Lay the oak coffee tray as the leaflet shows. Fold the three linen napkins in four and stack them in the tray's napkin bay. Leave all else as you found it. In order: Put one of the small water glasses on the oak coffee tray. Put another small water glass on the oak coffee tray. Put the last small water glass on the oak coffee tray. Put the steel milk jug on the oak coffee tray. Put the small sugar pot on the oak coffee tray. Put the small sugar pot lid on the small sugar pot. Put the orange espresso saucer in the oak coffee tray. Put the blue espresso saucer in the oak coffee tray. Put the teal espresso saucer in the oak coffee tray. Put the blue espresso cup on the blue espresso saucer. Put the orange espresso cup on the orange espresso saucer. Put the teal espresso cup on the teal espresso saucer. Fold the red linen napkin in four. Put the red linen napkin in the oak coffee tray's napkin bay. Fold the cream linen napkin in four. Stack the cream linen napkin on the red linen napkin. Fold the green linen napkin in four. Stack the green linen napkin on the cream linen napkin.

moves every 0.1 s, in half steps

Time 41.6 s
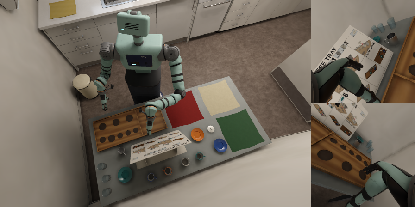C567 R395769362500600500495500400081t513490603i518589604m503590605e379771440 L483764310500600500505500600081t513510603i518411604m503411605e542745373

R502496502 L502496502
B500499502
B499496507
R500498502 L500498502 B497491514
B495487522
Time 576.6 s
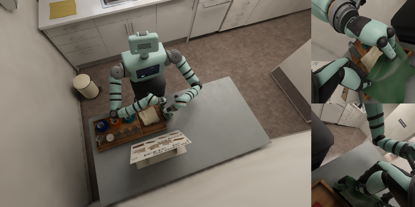C567 R508775365501600500595499531000t512527605i517539604m505541606e419751336 L515775343500600500595500532000t515472605i518461605m504463605e580760399

R469502492 L469502492
R469502492 L469502492
R471504492 L469502492500500498500
R471506492 L471504492501500496500
R471508492502500498500 L471508492501500496500
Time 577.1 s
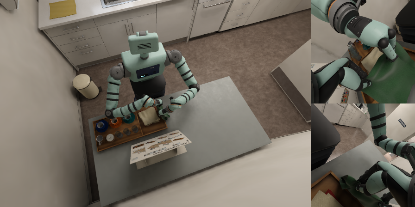C567 R500777362501600500595499531000t512527605i517539604m505541606e410751338 L507777341501600501595498532000t515472605i518461605m504463605e575760394

R471510492503500496500 L471510492501500496500
R473512493501498496500 L473510493501500494500e471506482
R472512495501498496500 L473510493501500494500
R472512495501500496500 L473512493501500494500
R473512493501500494500 L473512493501500494500
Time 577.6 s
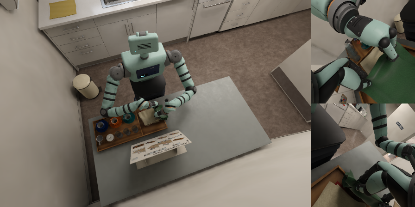C567 R493780359505600502595495532000t512527605i517539604m505541606e399755342 L499780338507600502595493531000t515472605i518461605m504463605e568761389

R471512492501500494500 L473510493501500494500
R473512493503500496500 L471510492501500492500
R473508493503500496500e465512524 L471508492501500492500
R471506492501500494500 L473506493501500492500
R471506492501500492500 L471504492501500492500
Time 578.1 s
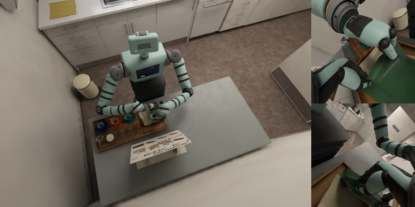C567 R485784357510599503594489532000t512527605i517539604m505541606e388758349 L492784335514599505594485531000t515472605i518461605m504463605e560759384

R471506492503500494500 L471504492502500490500
R469504492503500494500 L471502492502500490500
R471504492501500492500 L471502492502500490500
R473506493501500492500 L471504492501500492500
R472508495501500494500 L473508493501500492500
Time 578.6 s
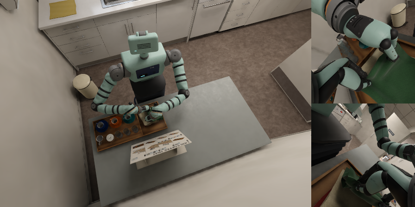C567 R476786354518598506593481531000t512527605i517539604m505541606e378758356 L483786333523597507592476530000t515471605i518461605m504463605e551755378

R474512495503500496500 L475512493501500492500
R477516494503500496500 L476514496501500492500
R478518496501500494500 L478518496501500494500
R480518496501500494500 L481518494501500494500
R482518497 L482514497501500494500
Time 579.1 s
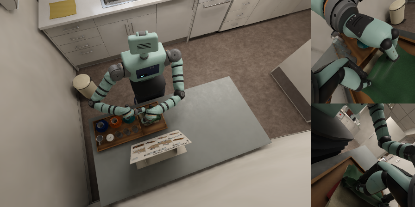C567 R470791352523597508592476531000t512527605i517539604m505541606e371759363 L477791330530595510590468530000t515471605i518460605m504463605e541753376

R486514497500500498500 L486512497501500496500
R490508498 L490508498500500498500
R494504499500500498500 L494504501500500498500
R496502501 L498502502
L500498502
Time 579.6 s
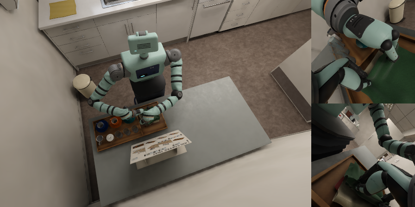C567 R467794351525596509591474531000t512527605i517539604m505541606e369760366 L474794330533594511589466530000t515471605i518460605m504463605e537753375

hold
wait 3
R504496503
L504496503
hold
R501498504
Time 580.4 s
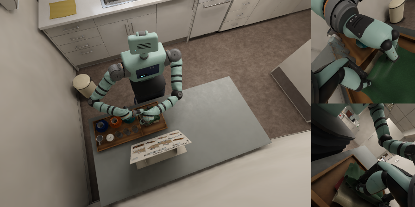C567 R467794351525597508591474531000t512527605i517539604m505541606e370760366 L474794330533594511589466530000t515471605i518460605m504463605e537753376

L502498502
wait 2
R502496502 L502496502
R502490502 L502490502500500502500
R504484503499502504500 L504482503497500504500
R503474505497502506500 L506474503497500507500
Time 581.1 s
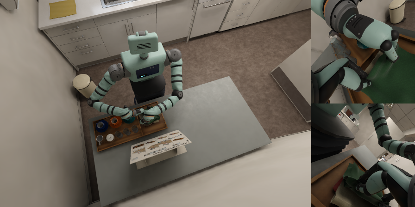C567 R467792351523597508592476530000t512527605i517539604m505541606e370759365 L474792330531595510590468530000t515471605i518460605m504463605e538753375

R503468505497500506500 L506468503498500510500
R506462503499500508500 L505462505498500510500e512502500
R505460505498500510500 L505458505496498511500
R507460505497500507500 L509458504496498511500
R511458506497500507500 L511460504496500511500
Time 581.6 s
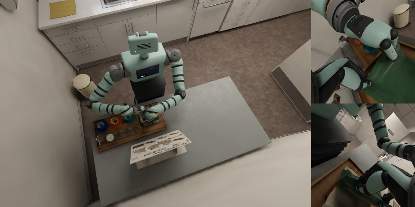C567 R469782351516599505594483531000t512527605i517539604m505541606e371751358 L476781330521598507592478532000t515471605i518460605m504463605e544753376

R515460507499500508500 L515462507496500511500
R519462510499500508500 L519462510498500512500e532488502
R520464510497500507500 L522464510498500512500e540480502
R522464510497500507500 L522464510496502509500e538484503
R522464510499500508500 L522466510496502509500
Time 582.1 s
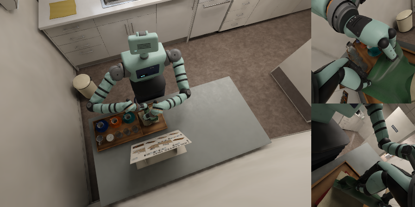C567 R474772353508600502595492531000t512527605i517539604m505541606e377745349 L481772332510599503594489532000t515471605i518461605m504463605e553749377

R524466511499500508500 L525466509498500510500
R526470511497500506500 L529470510498500510500
R530472512497498506500 L530474512499500508500
R532474512499500506500 L532474514499500506500
R532476514499500504500e545492476 L534476515499500506500
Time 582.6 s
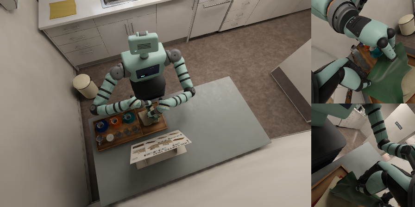C567 R481765355502600501595498531000t512527605i517539604m505541606e388739341 L488765334503600501595497532000t515471605i518461605m504463605e562749379

R532480514499500504500 L534480513499500506500
R534484515 L534486515499500504500
R536490515 L536492515500500502500
R538496515498500500500 L536494513
R538498515 L538498513
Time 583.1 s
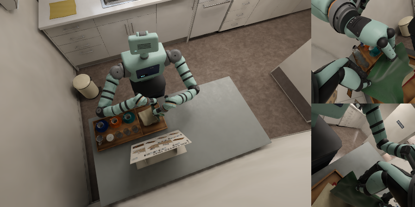C567 R491763359500600500595500531000t512527605i517539604m505541606e400737335 L498763338500600500595500532000t515471605i518461605m504463605e571749384

R538498515 L538500515e525510521
R538500515 L536500515
R536500515 L536500515
R530498512 L532498514
R524498511 L526498511
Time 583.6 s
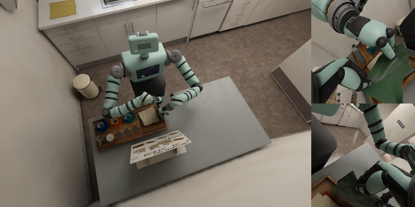C567 R501763362500600500595500531000t512527605i517539604m505541606e411738333 L508763341500600500595500532000t515471605i518461605m504463605e578751390

R519498510 L517498507
R513498507 L511498506
hold
L502498502
hold
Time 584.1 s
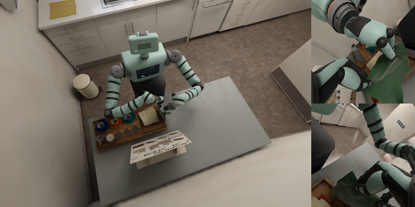C567 R503763363500600500595500531000t512527605i517539604m505541606e414738333 L510763342500600500595500532000t515471605i518461605m504463605e580751392

hold
hold
hold
hold
L498498502
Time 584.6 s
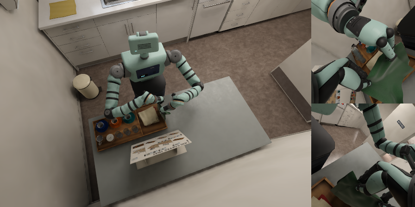C567 R503763363500600500595500531000t512527605i517539604m505541606e414738333 L510764342500600500595500532000t515471605i518461605m504463605e580751392

R498498502
hold
hold
hold
hold
